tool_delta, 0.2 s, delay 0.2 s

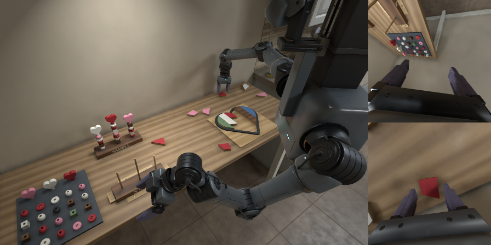R 289 852 1408, 0 100 -1, -97 -1 -24, 62. L -139 604 348, -70 71 -3, 16 12 -98, 94. Base. Camera 903, -1 64 77, 100 1 0

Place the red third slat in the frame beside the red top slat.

R496499505500499500500 L501500500 B500500500
